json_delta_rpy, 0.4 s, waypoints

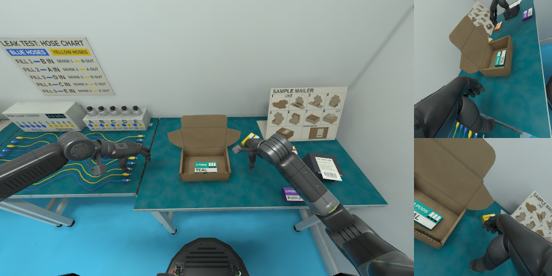R 445 -178 142, 0 0 -100, 100 -1 0, 80, tips 15 -1 125, 21 94 125, 4 95 125, -13 95 121, -27 94 107. L 404 279 154, 1 0 -100, -67 74 -1, 68, tips 15 -6 125, 21 -88 126, 4 -89 126, -13 -89 122, -28 -91 109. Base. Head 0 47. Camera 77 1 675, 67 0 -74, 0 -100 0

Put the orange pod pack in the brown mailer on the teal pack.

{"right": {"position": {"x": 29.4, "y": -118.5, "z": -2.8}, "rotation": {"roll": -0.4, "pitch": 0.0, "yaw": 2.7}, "grip": 0.84, "thumb": {"thumb_x": 0.1, "thumb_y": -0.5, "thumb_z": 0.0}, "index": {"index_x": 0.0, "index_y": 0.1, "index_z": 0.0}, "middle": {"middle_x": 0.0, "middle_y": 0.1, "middle_z": 0.0}, "ring": {"ring_x": 0.0, "ring_y": 0.2, "ring_z": 0.0}, "little": {"little_x": -0.3, "little_y": 1.3, "little_z": -0.6}}, "left": {"position": {"x": 0.6, "y": -0.1, "z": 0.4}, "rotation": {"roll": 0.1, "pitch": -0.1, "yaw": -0.5}, "thumb": {"thumb_x": 0.1, "thumb_y": 0.3, "thumb_z": 0.0}, "index": {"index_x": 0.1, "index_y": -0.6, "index_z": -0.1}, "middle": {"middle_x": 0.0, "middle_y": 0.4, "middle_z": 0.0}, "ring": {"ring_x": 0.0, "ring_y": 0.3, "ring_z": 0.0}, "little": {"little_x": 0.0, "little_y": -0.2, "little_z": 0.1}}, "base": {"forward": 0.2, "left": 0.4, "turn_left": 0.0}}
